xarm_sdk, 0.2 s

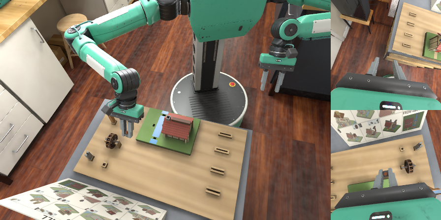R 583 -474 157, 40 -19 -90, -44 -90 0, 15. L 494 77 186, 50 -18 -85, -34 -94 0, 40. Camera 987 -314 848, -57 -1 -82, 11 99 -9
right.set_servo_cartesian([583.3, -474.0, 157.5, -179.8, -26.1, -26.4])
right.set_gripper_position(116)
left.set_servo_cartesian([493.9, 76.7, 186.4, 179.8, -32.3, -19.7])
left.set_gripper_position(310)

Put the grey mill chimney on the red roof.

right.set_servo_cartesian([565.9, -429.4, 168.2, -179.8, -25.9, -26.3])
right.set_gripper_position(0)
left.set_servo_cartesian([493.9, 76.8, 186.5, 179.7, -32.3, -19.7])
